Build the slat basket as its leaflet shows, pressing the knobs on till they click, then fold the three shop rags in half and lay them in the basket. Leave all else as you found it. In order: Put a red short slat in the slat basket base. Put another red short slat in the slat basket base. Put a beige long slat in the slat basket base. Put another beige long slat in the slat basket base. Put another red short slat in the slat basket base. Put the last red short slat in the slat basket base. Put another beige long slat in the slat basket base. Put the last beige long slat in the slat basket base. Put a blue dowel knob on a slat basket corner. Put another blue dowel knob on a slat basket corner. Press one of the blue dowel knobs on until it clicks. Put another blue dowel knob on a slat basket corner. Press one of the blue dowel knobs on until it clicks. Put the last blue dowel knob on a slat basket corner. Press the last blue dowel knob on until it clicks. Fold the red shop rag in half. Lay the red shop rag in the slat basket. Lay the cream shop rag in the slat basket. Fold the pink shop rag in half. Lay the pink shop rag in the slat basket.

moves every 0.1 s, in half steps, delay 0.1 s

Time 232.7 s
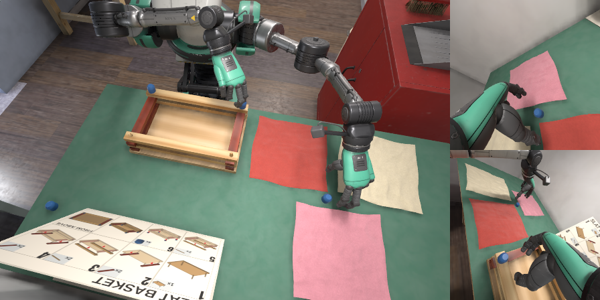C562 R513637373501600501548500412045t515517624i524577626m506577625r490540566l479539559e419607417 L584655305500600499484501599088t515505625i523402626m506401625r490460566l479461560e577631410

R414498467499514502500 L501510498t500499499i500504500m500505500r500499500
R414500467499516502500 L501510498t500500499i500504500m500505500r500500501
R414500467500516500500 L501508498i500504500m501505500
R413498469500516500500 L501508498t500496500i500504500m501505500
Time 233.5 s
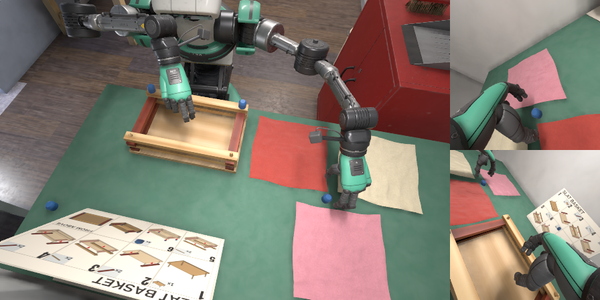C562 R477637358501600500528500404045t515517624i524577626m506577625r490540566l479539559e396611421 L585659304500600499484501599070t515496624i524411626m506412625r490460567l479461559e578633410

R414498467499516502500 L500508500t500496500i500504500m500505500
R413500469499514502500 L501510498t500496500i500504500m500505500
R413500469499514502500e468508517 L501510498t500496500i500504500m500505500
R414498467500516500500e472506516 L501508498t500496500i500504500
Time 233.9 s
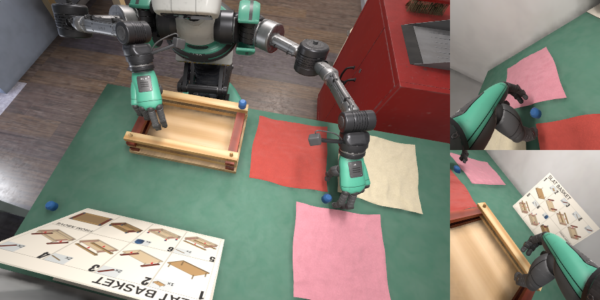C562 R459637351501600500517500401045t515517624i524577626m506577625r490540566l479539559e388613424 L585661303500600499484500599060t515492624i523416626m506418625r490460567l479461559e578634410

R416496468500516500500e474508515 L501508498t500496500i500504500
R415500470499516502500e474510515 L501506498498500501500t500496500
R415504470499516502500e478510512 L500506500t500498500m500502500r500500499
R418504468500514500500e481512509 Lt500489499i500505499m500506499r500500498l500500499
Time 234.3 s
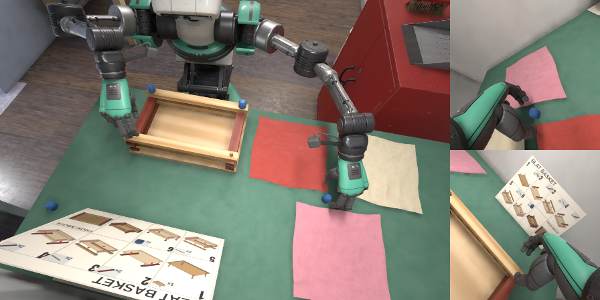C562 R441637344500600500506500400045t515517624i524577626m506577625r490540566l479539559e382615427 L585663303500600499484501599052t515487624i523421626m506421625r490460567l479461559e578635410

R420508467500512500500e483512509 L500500500t500498500i500501500m500501500r500500499l500500501
R422516468499512502500 Lm500498500l500500501
R426518467499512502500 Lr500500501
R426522469500510500500
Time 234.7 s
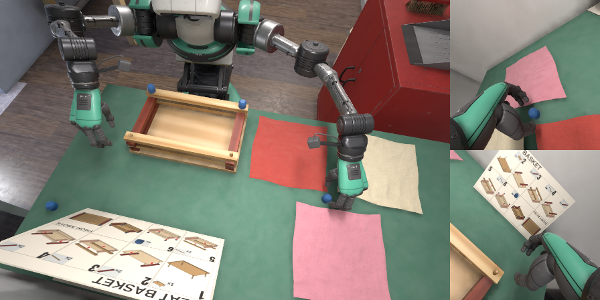C562 R424639337500600500496500400045t515517624i524577626m506577625r490540566l479539559e379617428 L585664303499600499484501599045t515483624i523423625m506423625r490460565l478461560e579635410

R426522469498510499500
R428522469498510499500
R428522468499510502500m500501500
R428522468499510502500e502508494
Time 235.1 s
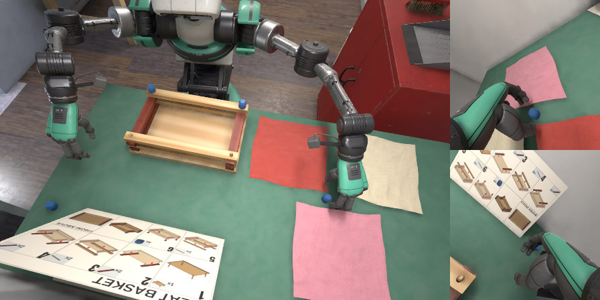C562 R409644330501600500489500401045t515517624i524577626m506577625r490540566l479539559e377621428 L585664303499600498484501599048t515485624i523422626m506421625r490460566l478461560e579635410

R430522468499510502500
R430520470498510499500
R435518472498510499500
R444516477499508502500
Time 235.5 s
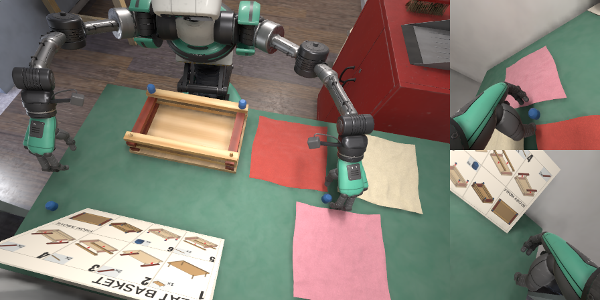C562 R394649323500600500481500402045t515517624i524577626m506577625r490540566l479539559e377624426 L585664303499600498484501599048t515485624i523422626m506421625r490460566l478461560e579636410

R460512481499506502500
R472508487
R485504493500502500500
R494500498500502500500 L499498502
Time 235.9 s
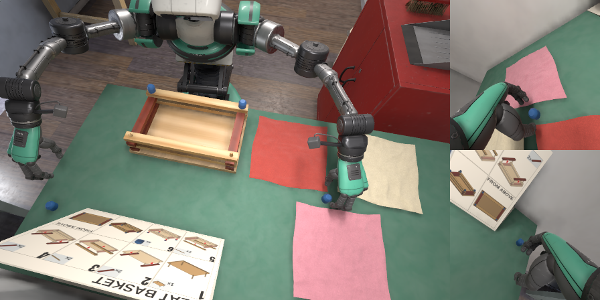C562 R385652319500600500477500403045t515517624i524577626m506577625r490540566l479539559e379626424 L585664303499600498484501599048t515485624i523422626m506421625r490460566l478461560e579636410

hold
hold
hold
L500502500
L500504500
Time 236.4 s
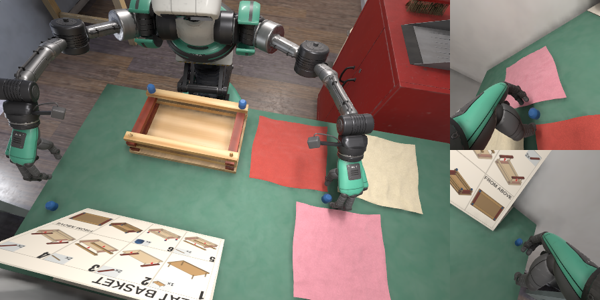C562 R384652318500600500476500403045t515517624i524577626m506577625r490540566l479539559e380626423 L585664303500600498484501599048t515485624i523422626m506421625r490460566l478461560e579636410

L500510500
L500514500
L500520500
L500520500
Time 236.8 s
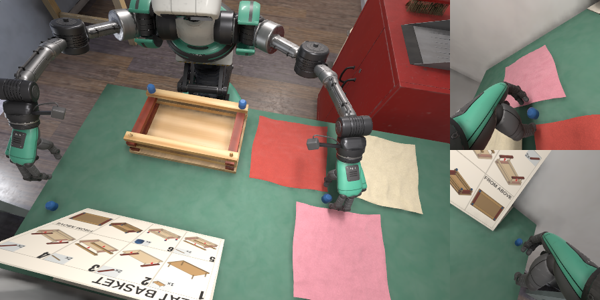C562 R384652318500600500476500403045t515517624i524577626m506577625r490540566l479539559e380626423 L585666303499600499484501599048t515485624i523422626m506421625r490460566l478461560e579636410

L502520501
L502516499
L501512498
L498508499
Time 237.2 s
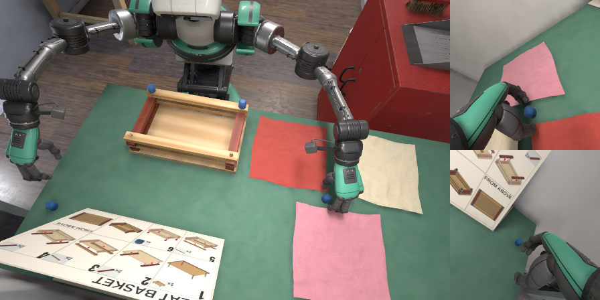C562 R384652318500600500476500403045t515517624i524577626m506577625r490540566l479539559e380626423 L585670302500600499484501599048t515485624i523422626m506421625r490460566l478461560e580638410

hold
hold
hold
Lt500494500i500506500m500505500
Lt500488500i500512500m500511500
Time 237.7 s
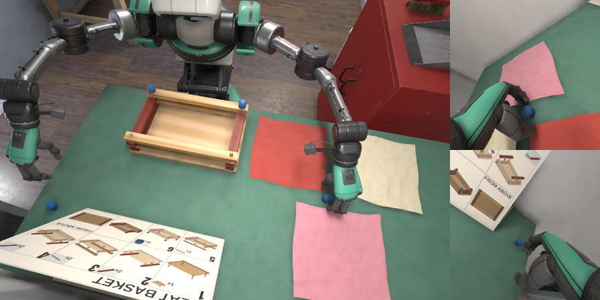C562 R384652318500600500476500403045t515517624i524577626m506577625r490540566l479539559e380626423 L585671302499600498484501599047t515484625i523422626m506422625r490460566l478461560e580639410

Lt500488500i500513500m500512500
Lt500489500i500506500m500511500
Lt500496500i500505500m500505500
Li500502500m500501500
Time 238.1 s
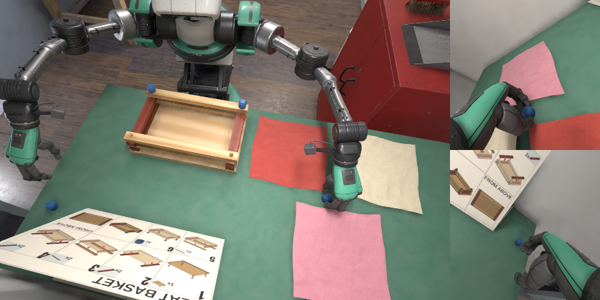C562 R384652318500600500476500403045t515517624i524577626m506577625r490540566l479539559e380626423 L585671302499600498484501599022t515472625i524434626m506435625r490460566l478461560e580639410

Lt500497499i500504499m500501499r500500499l501500499
Lt501492497i499505498m500503498r500500497l501500497
hold
Lt501492498i499505499m500504499r500500497l501500497
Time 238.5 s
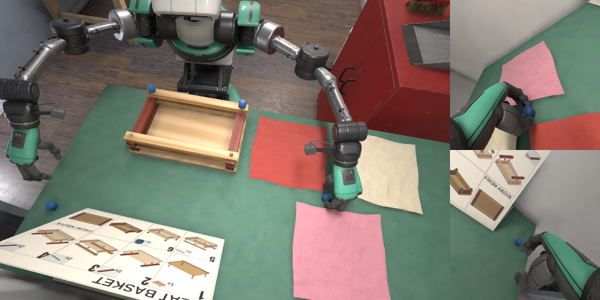C562 R384652318500600500476500403045t515517624i524577626m506577625r490540566l479539559e380626423 L585671302499600499484501599020t515471624i524436625m506436625r490460564l479461558e580639410

Lr500500497l500500498
Lr500500497l500500498
Lm500503499r500500497l500500498
hold
Lr500499497l500499498
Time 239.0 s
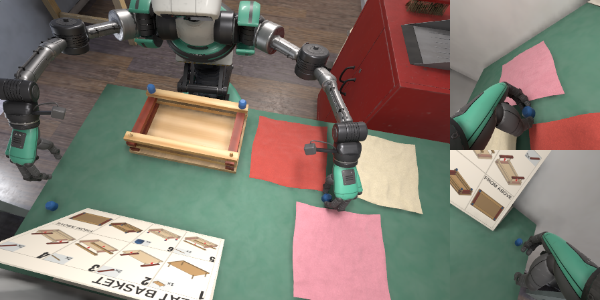C562 R384652318500600500476500403045t515517624i524577626m506577625r490540566l479539559e380626423 L585671302499600498484501599020t515471624i523436626m507436625r490460560l479461555e580639410

L500496500
L500494500
L499486502r499499499l500499498
L499480502
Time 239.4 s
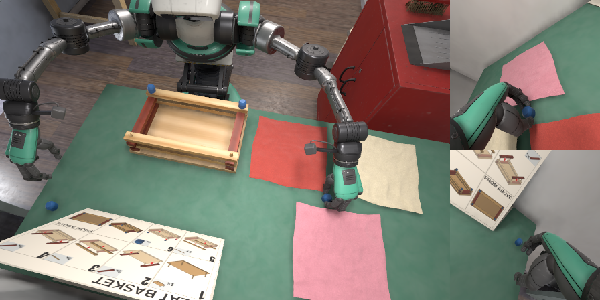C562 R384652318500600500476500403045t515517624i524577626m506577625r490540566l479539559e380626423 L585671302499600499484501599020t515471624i523437626m507436625r490459558l479460553e580639410

L495470503
L490462505r500498499
L480454511
L471450514e502476507
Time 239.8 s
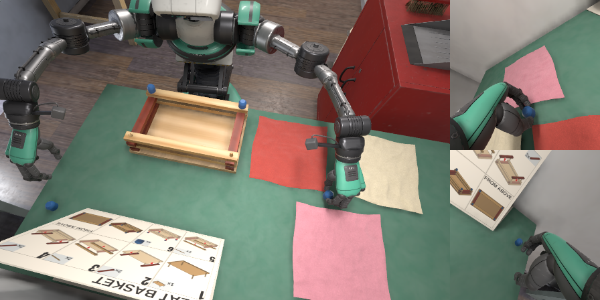C562 R384652318500600500476500403045t515517624i524577626m506577625r490540566l479539559e380626423 L583664303499600498484501599020t515471624i523437626m507436625r490458557l478459551e579637410

L463446518e503474509
L456444522e502474507
L449444522
L447442523
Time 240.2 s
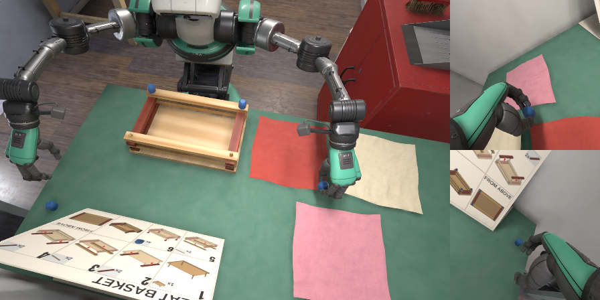C562 R384652318500600500476500403045t515517624i524577626m506577625r490540566l479539559e380626423 L575653307500600498484502599020t515471624i523437626m507436625r490457556l478459551e580632412

L444450525502502499500
L442456524502504501500
L438466525500506500500
L435474526500510500500
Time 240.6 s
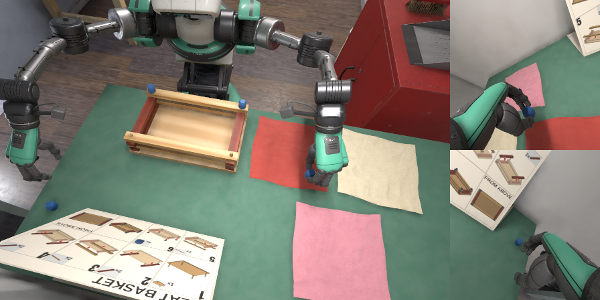C562 R384652318500600500476500403045t515517624i524577626m506577625r490540566l479539559e380625423 L563643311500600499486501599020t515471624i523437626m507436625r490457556l478459551e579628412

L431484527500512500500e500490506
L429494528502514501500e501490504
L427500528502514501500
L425496527499516502500
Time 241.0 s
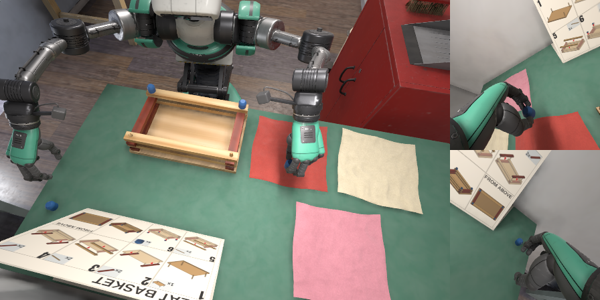C562 R384652318500600500476501403045t515517624i524577626m506577625r490540566l479539559e380626423 L549641317500600499494501600020t515471624i523437626m507436625r490457556l478459551e580626413

L424500529499516502500
L425500527500516500500
L425502527502516501500
L425500527502514501500e487492494
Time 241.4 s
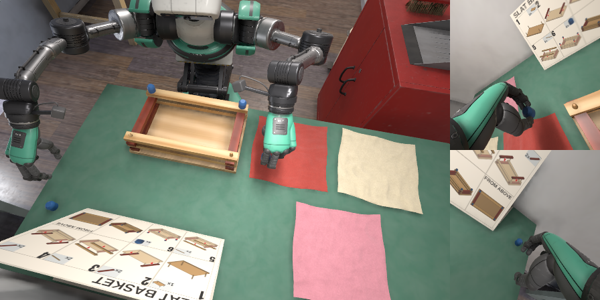C562 R384652318500600500476500403045t515517624i524577626m506577625r490540566l479539559e380626423 L533641322500600498506502600020t515471624i523437626m507436625r490457556l478459551e579626413

L427502526500514500500e487490494
L434502524500514500500
L444506520499512502500
L453512517500508500500
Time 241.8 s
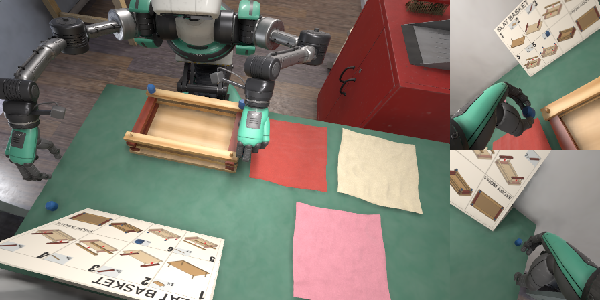C562 R384652318500600500476500403045t515517624i524577626m506577625r490540566l479539559e380626423 L518641327500600499516501599020t515471624i523437626m507436625r490457556l478459551e576625411

L465512510500506500500
L477512506
L488510505
L495506503
